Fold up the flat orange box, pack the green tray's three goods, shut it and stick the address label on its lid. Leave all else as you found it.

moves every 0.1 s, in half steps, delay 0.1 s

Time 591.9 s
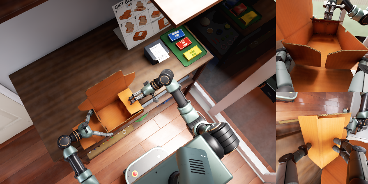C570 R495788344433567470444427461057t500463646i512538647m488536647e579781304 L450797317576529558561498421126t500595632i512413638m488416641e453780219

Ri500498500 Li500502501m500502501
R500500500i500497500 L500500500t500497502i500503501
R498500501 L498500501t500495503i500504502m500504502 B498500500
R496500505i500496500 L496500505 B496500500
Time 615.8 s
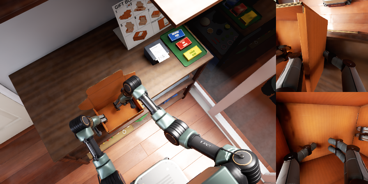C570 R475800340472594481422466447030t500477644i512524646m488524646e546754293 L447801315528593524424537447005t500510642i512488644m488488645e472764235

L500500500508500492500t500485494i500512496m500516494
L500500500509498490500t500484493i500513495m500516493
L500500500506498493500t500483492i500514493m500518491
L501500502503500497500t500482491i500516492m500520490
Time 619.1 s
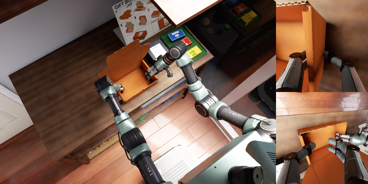C570 R516771374451586483429450451032t500474646i512524646m488524646e586758327 L468801358521596516421526445003t500509643i512488644m488489645e494740279

hold
hold
hold
hold
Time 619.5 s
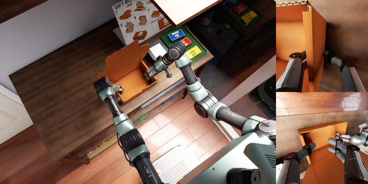C570 R516771374451586483429450451032t500474646i512524646m488524646e586758327 L468801358521597515421526445003t500509643i512488644m488489645e494739279

L501496496t500484493i500516493m500518491
Lt500493497i500507497m500509496
Lt500500499i500499500m500499500
L503492497t500501500i500498500m500498500
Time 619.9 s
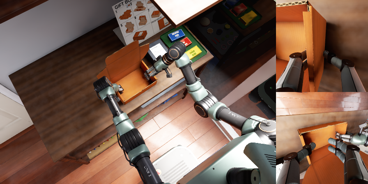C570 R516771375451586483429450451032t500474646i512524646m488524646e586758327 L468801358521597515421526445005t500510643i512488645m488489645e494739279

L506478493499500504500t500502500i500497500m500497500
L509462490496500505500t500503500i500497500m500497500
L512446485494498509500t500510501i500492500m500491500
L511434482491498510500t500511502i500491501m500491501
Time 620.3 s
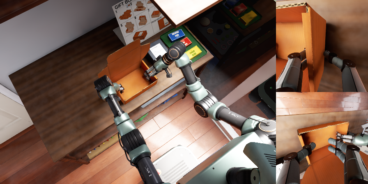C570 R516771374451586483429450451032t500474646i512524646m488524646e586758327 L468796357518597514420523444012t500514643i512484645m488485646e497743279

L508432479491500510500i500494502
L503438480494500509500t500505501i500497501
L502462486
L502486494498500501500m500499500
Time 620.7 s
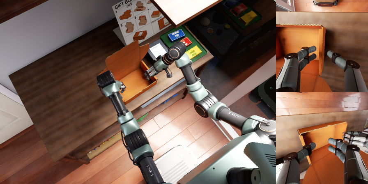C570 R516771374451586483429450451032t500474646i512524646m488524646e586758327 L470782353512599509419515443030t500524645i512477646m488477646e499743279

hold
hold
hold
hold
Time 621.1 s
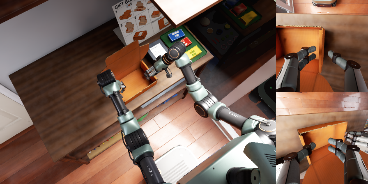C570 R516771374451586483429450451032t500474646i512524646m488524646e586758327 L469782353511599508419514443031t500525645i512477646m488476646e499743280

L502498494
L502496492
hold
hold
hold
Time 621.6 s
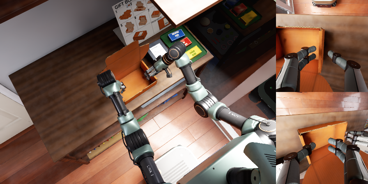C570 R516771374451586483429450451032t500474646i512524646m488524646e586758327 L470782353511599508419514443031t500525645i512477646m488476646e499743279

L491498487500498500500
L483502479
L486514482
L496526491
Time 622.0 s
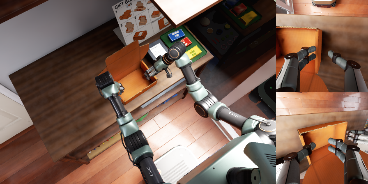C570 R516771374451586483429450451032t500474646i512524646m488524646e586758327 L467783350511599508420514442031t500525645i512477646m488476646e498745278

L501532496
L501538496i500499501
L501540496
L499534496496498501500m500498502
